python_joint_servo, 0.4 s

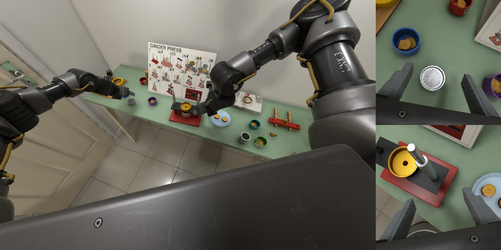R joints 103 25 -125 129 -57 -37 -6, 494 -174 138, 47 10 -88, 21 -98 0, 74. L joints 80 29 -98 66 -39 -14 -76, 755 233 89, 56 -18 -81, -31 -95 0, 75. Torso joints 768. Base. Camera 118 -15 649, 51 -11 -85, -21 -98 0
right.servo_j([1.802, 0.441, -2.176, 2.247, -0.994, -0.639, -0.102])
right.gripper.move(0.074)
left.servo_j([1.389, 0.503, -1.716, 1.153, -0.681, -0.239, -1.323])
left.gripper.move(0.075)
torso.move(0.768)
base.move(0.000, 0.000, 0.000)

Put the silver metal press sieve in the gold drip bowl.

right.servo_j([1.716, 0.837, -2.127, 2.192, -0.704, -0.530, -0.941])
left.servo_j([1.385, 0.497, -1.716, 1.140, -0.672, -0.245, -1.323])
